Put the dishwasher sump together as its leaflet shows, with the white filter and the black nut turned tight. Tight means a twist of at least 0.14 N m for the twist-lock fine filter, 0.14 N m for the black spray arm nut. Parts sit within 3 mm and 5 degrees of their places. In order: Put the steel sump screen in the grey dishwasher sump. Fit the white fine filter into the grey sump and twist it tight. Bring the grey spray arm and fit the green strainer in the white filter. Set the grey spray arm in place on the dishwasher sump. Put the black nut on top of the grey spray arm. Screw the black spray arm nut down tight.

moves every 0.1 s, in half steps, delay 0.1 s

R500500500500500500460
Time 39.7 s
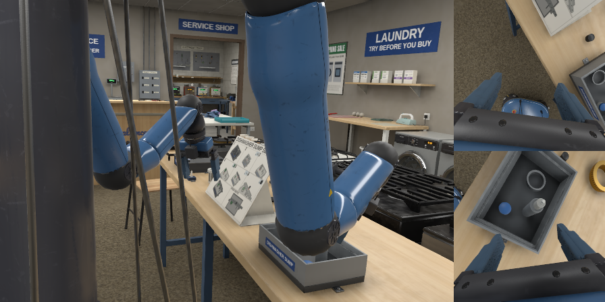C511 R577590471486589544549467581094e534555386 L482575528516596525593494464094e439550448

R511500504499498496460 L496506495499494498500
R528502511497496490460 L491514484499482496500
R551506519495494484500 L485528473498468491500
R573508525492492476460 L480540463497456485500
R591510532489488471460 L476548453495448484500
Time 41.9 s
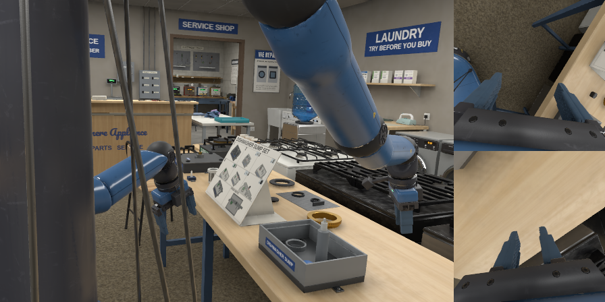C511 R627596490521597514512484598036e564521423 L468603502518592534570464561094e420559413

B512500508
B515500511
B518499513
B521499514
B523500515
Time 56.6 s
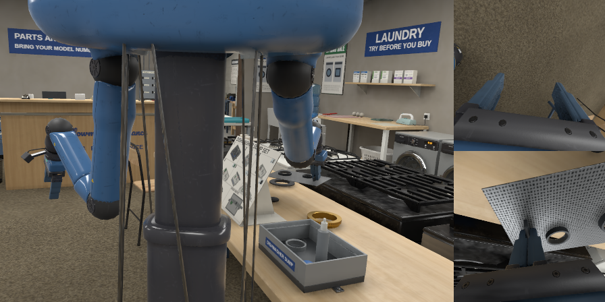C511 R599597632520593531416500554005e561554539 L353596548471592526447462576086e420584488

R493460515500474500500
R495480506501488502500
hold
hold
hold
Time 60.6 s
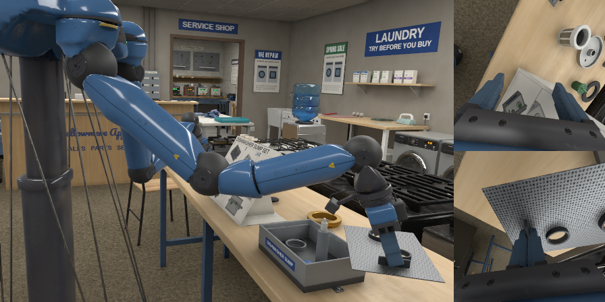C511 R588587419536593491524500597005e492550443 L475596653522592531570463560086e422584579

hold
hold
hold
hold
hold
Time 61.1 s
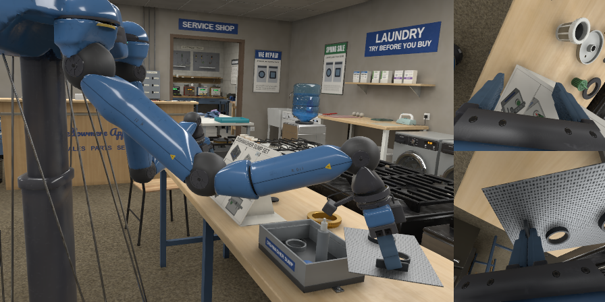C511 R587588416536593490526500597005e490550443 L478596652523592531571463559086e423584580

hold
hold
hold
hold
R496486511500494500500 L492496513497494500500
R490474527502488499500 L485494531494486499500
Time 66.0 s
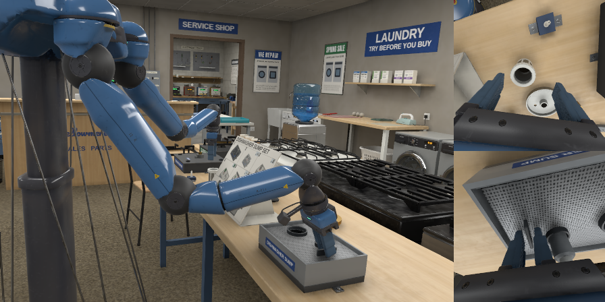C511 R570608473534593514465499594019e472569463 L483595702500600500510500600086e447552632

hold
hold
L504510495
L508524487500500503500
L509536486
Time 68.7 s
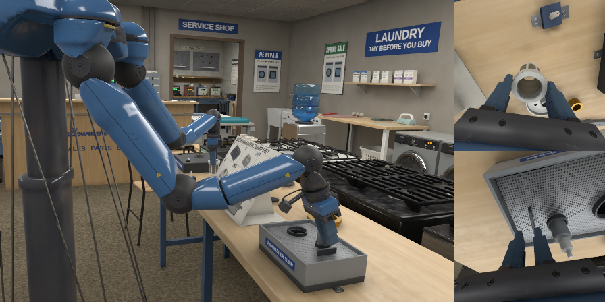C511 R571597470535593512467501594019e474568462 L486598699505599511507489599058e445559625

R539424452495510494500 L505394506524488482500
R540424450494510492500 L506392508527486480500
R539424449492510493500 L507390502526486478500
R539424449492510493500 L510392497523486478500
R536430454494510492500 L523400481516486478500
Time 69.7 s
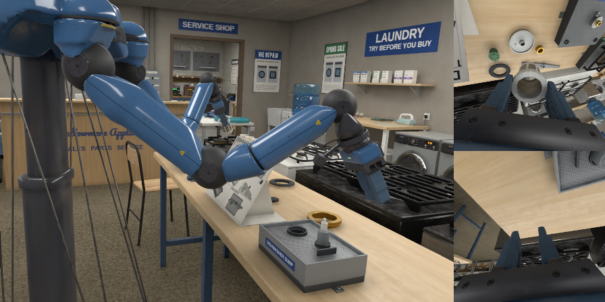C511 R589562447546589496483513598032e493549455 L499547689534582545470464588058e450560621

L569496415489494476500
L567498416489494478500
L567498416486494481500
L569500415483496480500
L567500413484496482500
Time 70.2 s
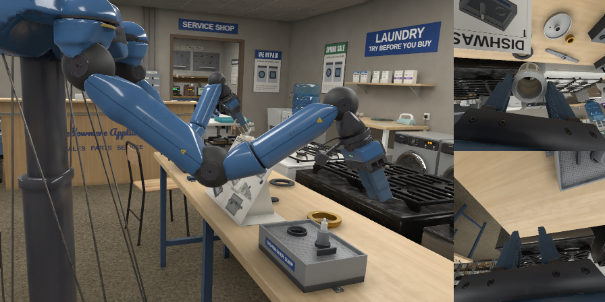C511 R590561447546589496483513598032e493549455 L518545665548578540457481588058e456565609

L566498414483494483500
R499500498 L566498414482494486500
L565500413482496489500
L565500413480494493500
L562500412479494495500
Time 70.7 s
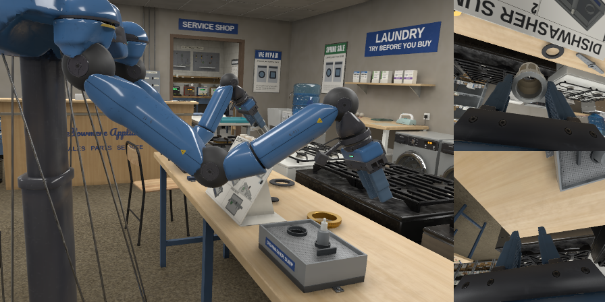C511 R590562447546589496483513598032e493549455 L537545640558576530451503587058e463565598

L557500408479494498500
L549500404478492501500
L542500402480492500500
L535498399482492496500
L527498395484492495500
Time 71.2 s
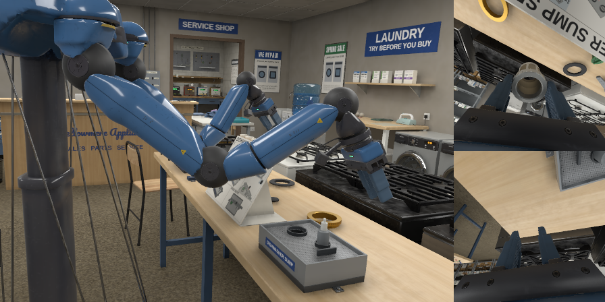C511 R590562447546589496483513598032e493549455 L552545614557580519445520581058e473562588

L522498395484492492500
L513498393482492493500
L508498392481492494500
L505498392480494497500
L502500392480494500500
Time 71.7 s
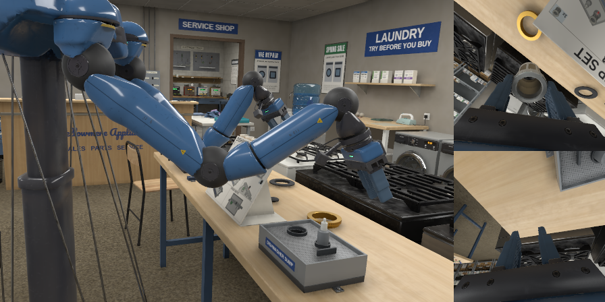C511 R590562447546589496483513598032e493549455 L558545585560579511440536571058e474563574

L502500392478494501500
L504500390477494502500
L504498390478494504500
L502500392479494505500
L500500393479492508500
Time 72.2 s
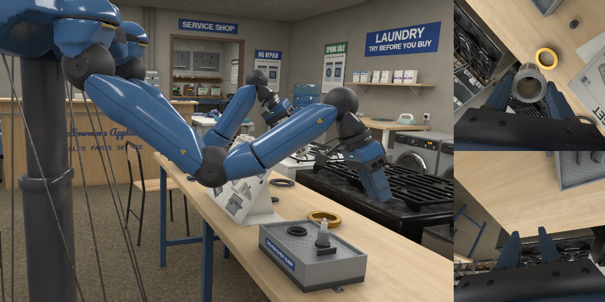C511 R590562447546589496483513598032e493549455 L559545554559581498435549558058e476561561

L502500392478492511500
L499504391481492514500
L499510394483492517500
L498526400484490519500
L498546407485488521500
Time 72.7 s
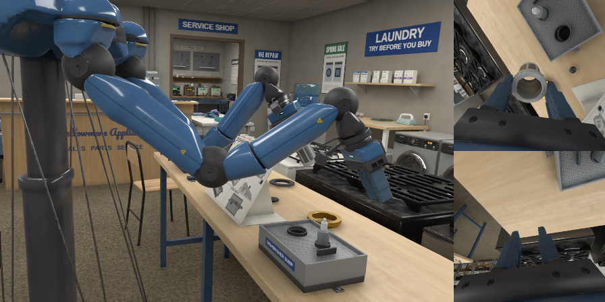C511 R590562447546589496483513598032e493549455 L559547524549586487424549543058e479555548

L496570431489486523500
L494590458496484528500
L493602483503486530500
L492604499508488531500
L491598504511488534500
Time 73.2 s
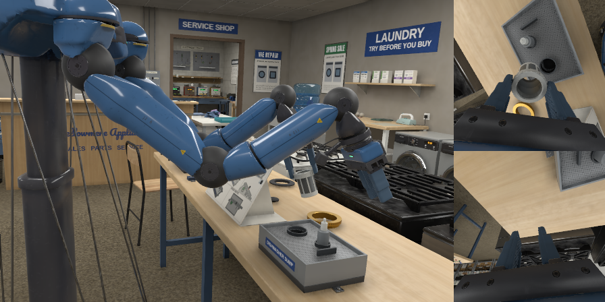C511 R590562447546589496483513598032e493549455 L558568507528595488409530529058e479553542

L489584506515490537500
L491562504513494530500
L494540502509498518500
L496518501
L497504500501500502500
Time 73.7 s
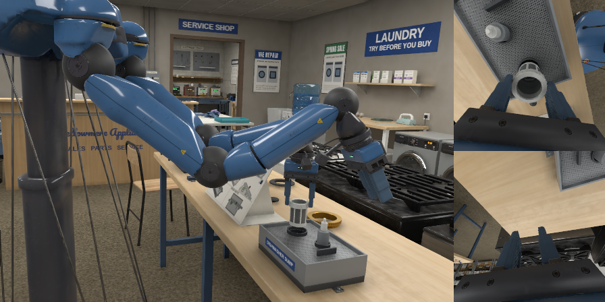C511 R590562447546589496483513598032e493549455 L556589508500600500403500523058e484546539

L498498501
R498498501
hold
hold
L500508500499500498500
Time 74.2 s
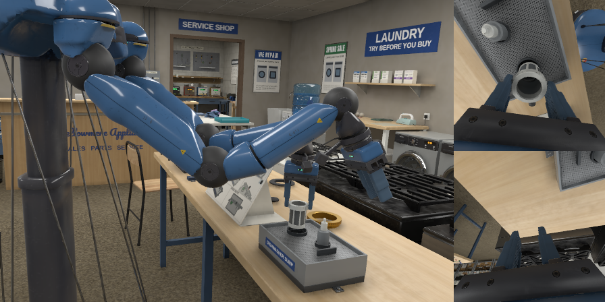C511 R590562447546589496483513598032e493549455 L556590508499600500403499523058e484545539

L503518500
L501526502
L500530500
L500538500
L500542500
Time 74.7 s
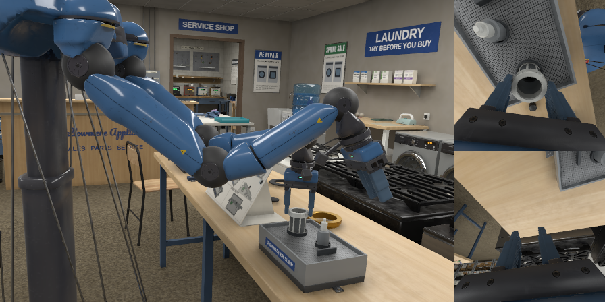C511 R590562447546589496483513598032e493549455 L556596508500600500403500523058e483546540

L500540500
L500532500
L500522500
L498516501
L498510501
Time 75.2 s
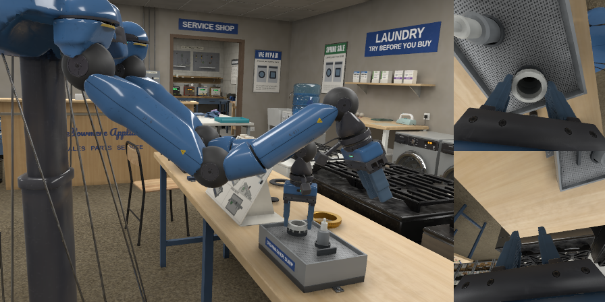C511 R590562447546589496483513598032e493549455 L556605508500600500403500523058e483547540

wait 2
L501502502500500500504
hold
L501502502500504500500
L501502502500526500500
L501502502499554498500
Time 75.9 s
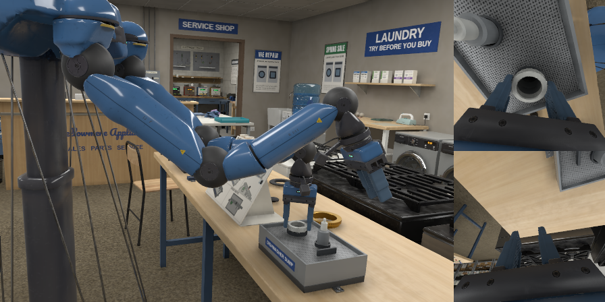C511 R590561447546588496483513598032e493549455 L556606508500600500404500527058e483547540

L501502502499570498500
L501502502502578499500
L501502502500582497500
L501502502499582498500
L501502502500582500500
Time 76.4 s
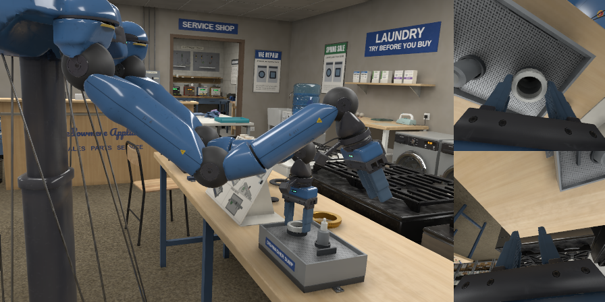C511 R590562447546588496483513598032e493549455 L556606508500600500444500583058e483547540

L501502502500580500500
L501500502499580498500
L501500502499582498500
L501502502500582500500
L501502502500582500500
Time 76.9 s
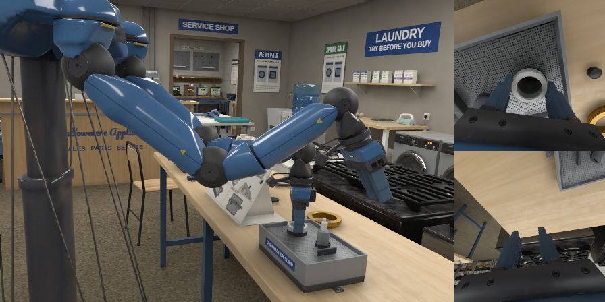C511 R590562447546589496483513598032e493549455 L556606508500600500518500598058e483547540

L501502502499582498500
L501502502499580498500
L501502502500580500500
L501500502502580499500
L501502502502580499500
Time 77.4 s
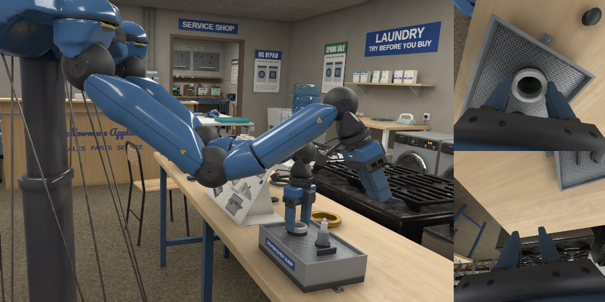C511 R590561447546588496483513598032e493549455 L556606508500600499582500557058e483547540

L501502502502580499500
L501502502502580499500
L501500502500580497500
L501502502500576497500
L501500502499562498500
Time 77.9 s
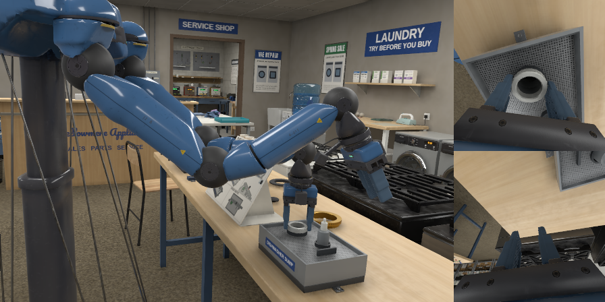C511 R590562447546589496483513598032e493549455 L556607508500600499599500484058e483547540

L501502502499548498500
L500502500502538499500
L499500498502526499500
L499500498500514500500
hold
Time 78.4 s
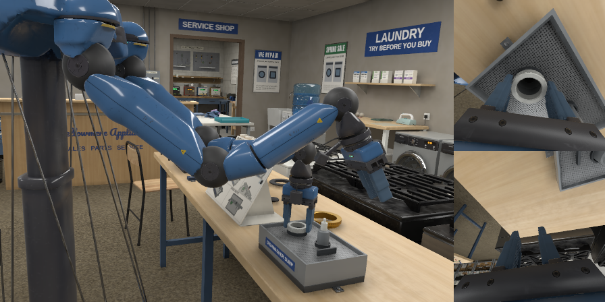C511 R590562447546589496483513598032e493549455 L557607508500600500587500451058e483547540

hold
hold
L500500500500500500518
L500500500500502500500
L499500498
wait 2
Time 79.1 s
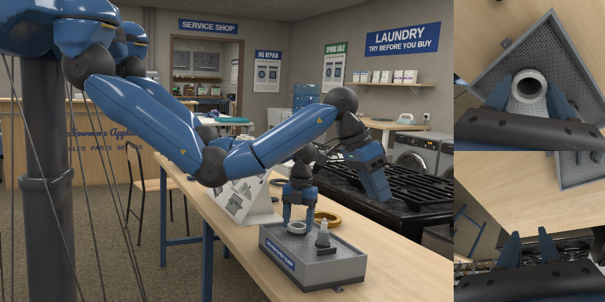C511 R590562447546589496483513598032e493549455 L556607508500600500587500450067e483547540

L500498500500502500500
hold
hold
L498480501
L500460503499500498497
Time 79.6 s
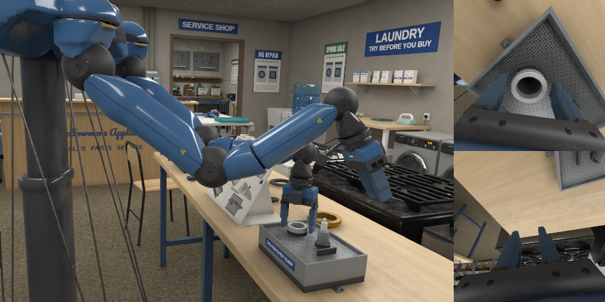C511 R590562447546589496483513598032e493549455 L556607508500600500586500449075e483547540

L507446512496498495500
L516438528494494492500
L530448550489490486500
L541466569486484481500
L548476582481478484500
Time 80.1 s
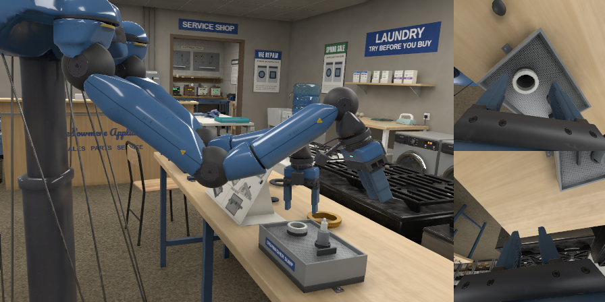C511 R590562447546589496483513598032e493549455 L560593514507600495588491453072e482550544

L550480588477474489500
L548486589476470501500
L544492587477466512500
L540494578479468518500
L533496565481472519500
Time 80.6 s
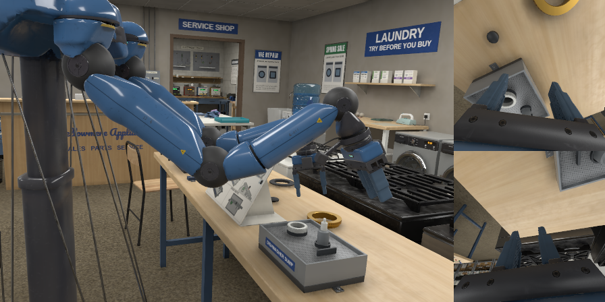C511 R590561447546588496483513598032e493549455 L573588538515596478596481482072e487549560

L523498548486480515500
L513500530491486512500
L503498515
hold
hold
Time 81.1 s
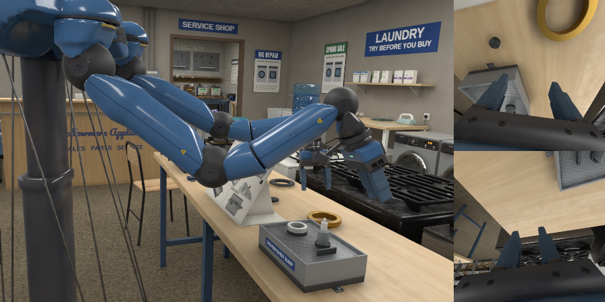C511 R590562447546589496483513598032e493549455 L579588550507595469600493501072e495538569

L499500498500500500500
hold
B500502500
B499506499
B499511499
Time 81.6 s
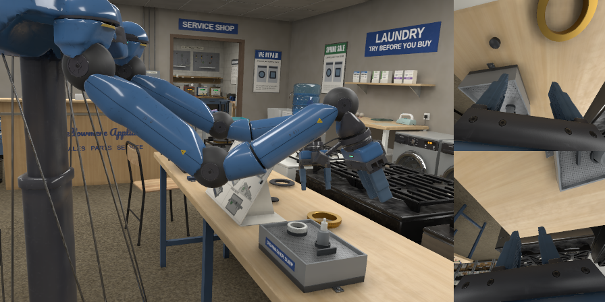C511 R590562447546589496483513598032e493549455 L579588550507595469600493501072e495538569

B499515499
B498519498
L501500504 B497523498
B497527497
B497531497
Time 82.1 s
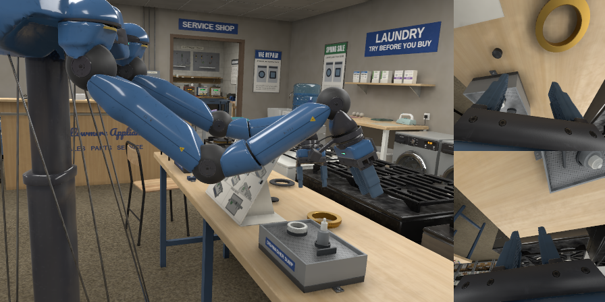C511 R588562456546589496484513598032e491549464 L578588559507595469600493500072e494538577

B497535496
B497538496
B496541496
B495544496
B495548495
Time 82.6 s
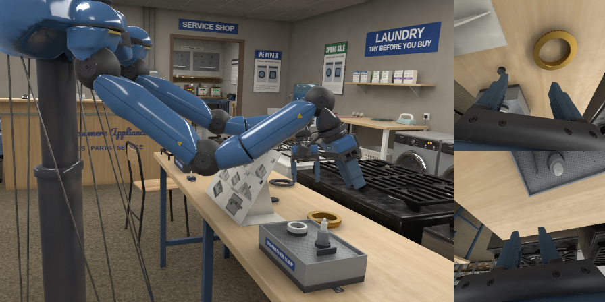C511 R584562474546589495485513598032e488549482 L575588577506595469600493498072e492538596

B495551495
B495553495
B495555495
B495558494
B494560494
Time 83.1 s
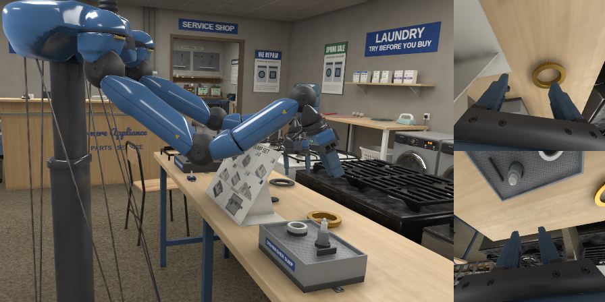C511 R579562500546589494487513598032e483549509 L572588603506595468600493496072e489538623

B494562494
B494563494
B494564493
B494565493
B494566493
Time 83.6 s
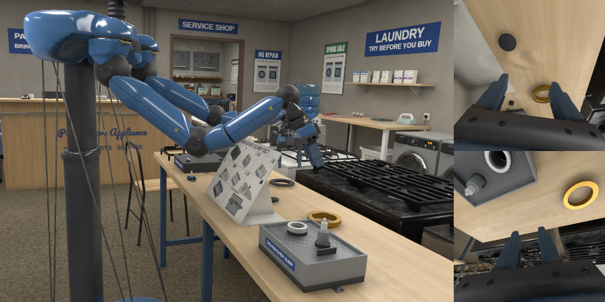C511 R573562531546588493490513599032e478549542 L569588634505595468600493494072e487538655

B494566494
B493566494
B493566493
B494566493
B494565494
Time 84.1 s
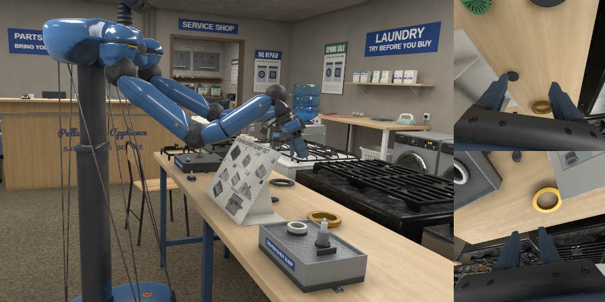C511 R568562563546589492492513599032e473549577 L567588667504595468599493491072e485538690

B494563494
B494562494
B494561494
B494560494
B495558494
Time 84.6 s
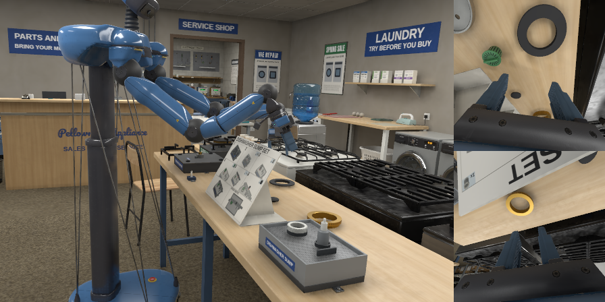C511 R564562594546589491495513599032e470549611 L566588698503595468599493489072e484538723

B495555494
B495552495
B495550495
B495547495
B496543496
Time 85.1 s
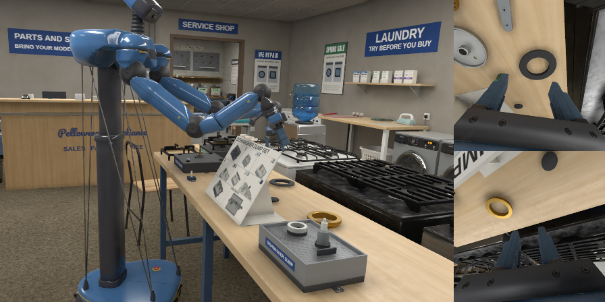C511 R562562621545589490497513599032e467549639 L565588724503595468599493487072e485538752

B496540496
B496537496
B496534497
B497530498
B498525497
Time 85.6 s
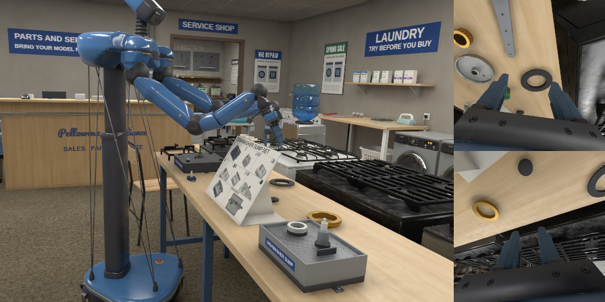C511 R560562639545589489498513599032e466549660 L565588742502595468599493485072e485538772

B498521497
B498518498
B499514499
B499509499
B500504500
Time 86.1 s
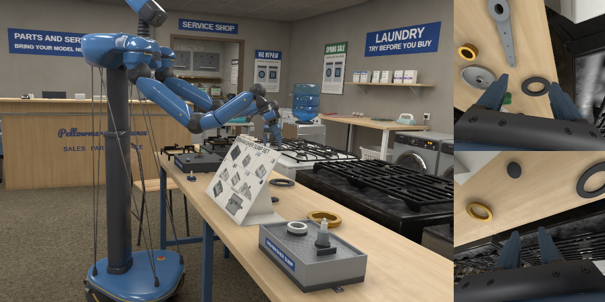C511 R559561648545588489499513599032e465549671 L565588751502595468599493485072e485538783

hold
hold
hold
hold
hold
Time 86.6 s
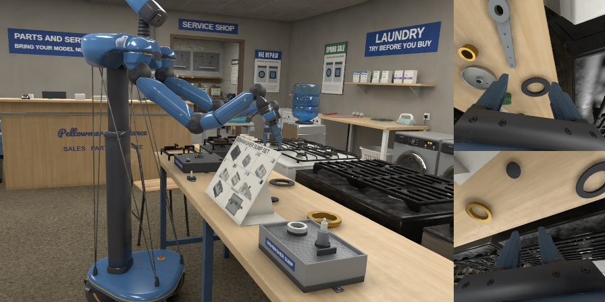C511 R560562648545589489499513599032e465549672 L565588751502595468599493485072e485538784

hold
hold
hold
hold
R494510512500498503500 L491508514498496501500
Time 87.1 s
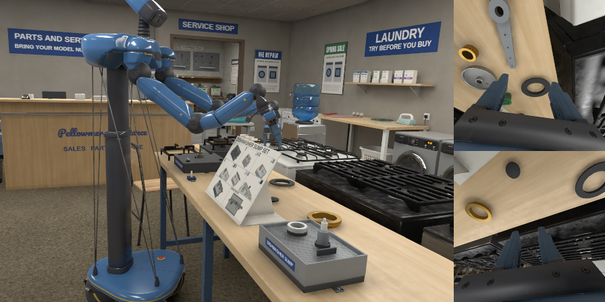C511 R560562649545589489499513599032e465549672 L565588752502595468599493485072e485538784

R487524529499496506500 L481518531497494502500
R478538548500494510500 L472530553492490503500
R474548562500492513500 L464540569491486504500
R468558571500490517500 L455546578489484506500
R465562573503490520500 L455548580489484506500
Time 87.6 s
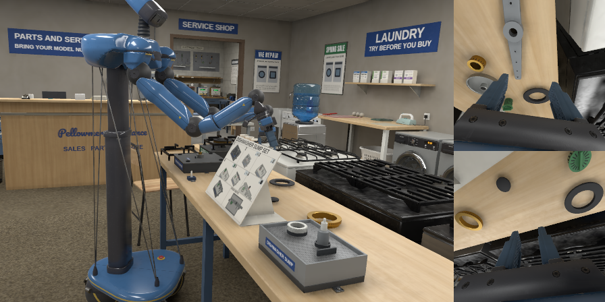C511 R554572660538592491492513599032e463553677 L558596764503593463600495494072e479549791

R465564573502490523500 L457548574490484507500
R465562571505488526500 L464546562492486506500
R466556565506490528500 L476542538495490504500
R470550560506492528500 L486534515
R475548553505492526500 L494518502500498503500
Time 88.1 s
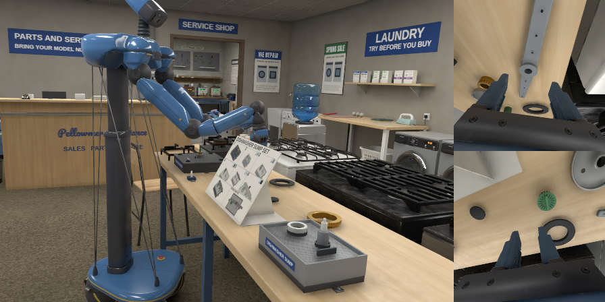C511 R545589680515599497480506598032e460557685 L549608780504590456600499507072e467562801

R478546544504492522500
R484540529503496515500 L502498499500500500500
R489532516503498508500 L500498500
R495516506
R498504501500500500500
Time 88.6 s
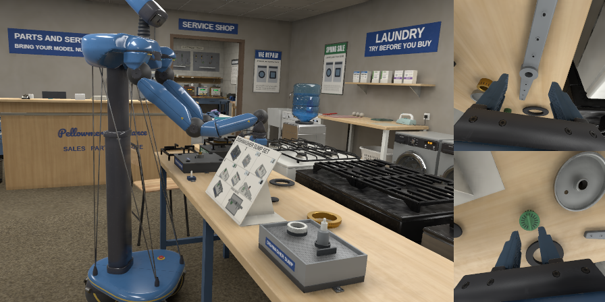C511 R540600689500600500475500597032e462556689 L549610780503590456600500507072e467562801

hold
hold
R500518500 L500516490
R502538499 L500536480
R500552497 L500548473
R500556497 L501550472
